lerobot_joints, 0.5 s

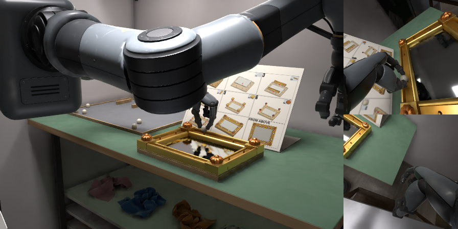R joints 4 82 13 100 84 -96 5, 454 -524 228, -43 -3 -90, 90 8 -43, 28, tips 17 16 108, 27 77 109, 6 44 74, -13 40 66. L joints 50 42 -55 97 66 -55 -1, 608 26 68, 0 -1 -100, -53 85 -1, 5, tips 18 -31 124, 25 -61 124, 6 -44 67, -13 -41 59. Torso joints 631. Base. Camera -112 -860 393, 53 81 -25, 84 -55 1
{"right_j1.pos": 4.1, "right_j2.pos": 82.4, "right_j3.pos": 12.9, "right_j4.pos": 100.3, "right_j5.pos": 84.4, "right_j6.pos": -96.4, "right_j7.pos": 5.4, "right_grip.pos": 29, "right_thumb_x.pos": 17.0, "right_thumb_y.pos": 16.0, "right_thumb_z.pos": 107.6, "right_index_x.pos": 26.7, "right_index_y.pos": 76.9, "right_index_z.pos": 109.0, "right_middle_x.pos": 5.6, "right_middle_y.pos": 44.0, "right_middle_z.pos": 74.4, "right_ring_x.pos": -13.1, "right_ring_y.pos": 40.1, "right_ring_z.pos": 66.5, "left_j1.pos": 50.3, "left_j2.pos": 42.1, "left_j3.pos": -54.5, "left_j4.pos": 96.8, "left_j5.pos": 66.2, "left_j6.pos": -55.3, "left_j7.pos": -1.4, "left_grip.pos": 5, "left_thumb_x.pos": 17.5, "left_thumb_y.pos": -30.7, "left_thumb_z.pos": 123.7, "left_index_x.pos": 24.8, "left_index_y.pos": -60.9, "left_index_z.pos": 124.4, "left_middle_x.pos": 5.6, "left_middle_y.pos": -44.0, "left_middle_z.pos": 66.6, "left_ring_x.pos": -13.4, "left_ring_y.pos": -41.5, "left_ring_z.pos": 59.4, "t1.pos": 631.4, "forward.pos": 0.0, "left.pos": 0.0, "turn_left.pos": 0.0}

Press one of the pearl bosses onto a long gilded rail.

{"right_j1.pos": 4.1, "right_j2.pos": 82.4, "right_j3.pos": 12.9, "right_j4.pos": 100.3, "right_j5.pos": 84.4, "right_j6.pos": -96.4, "right_j7.pos": 5.4, "right_grip.pos": 30, "right_thumb_x.pos": 17.5, "right_thumb_y.pos": 15.1, "right_thumb_z.pos": 107.3, "right_index_x.pos": 26.8, "right_index_y.pos": 76.7, "right_index_z.pos": 108.9, "right_middle_x.pos": 5.6, "right_middle_y.pos": 44.2, "right_middle_z.pos": 73.8, "right_ring_x.pos": -13.3, "right_ring_y.pos": 40.1, "right_ring_z.pos": 66.6, "left_j1.pos": 50.1, "left_j2.pos": 41.4, "left_j3.pos": -54.9, "left_j4.pos": 95.7, "left_j5.pos": 65.9, "left_j6.pos": -54.6, "left_j7.pos": -1.9, "left_grip.pos": 0, "left_thumb_x.pos": 17.5, "left_thumb_y.pos": -34.7, "left_thumb_z.pos": 122.7, "left_index_x.pos": 24.7, "left_index_y.pos": -56.6, "left_index_z.pos": 123.1, "left_middle_x.pos": 5.6, "left_middle_y.pos": -44.0, "left_middle_z.pos": 66.7, "left_ring_x.pos": -13.4, "left_ring_y.pos": -41.5, "left_ring_z.pos": 60.4, "t1.pos": 631.4, "forward.pos": 0.0, "left.pos": 0.0, "turn_left.pos": 0.0}
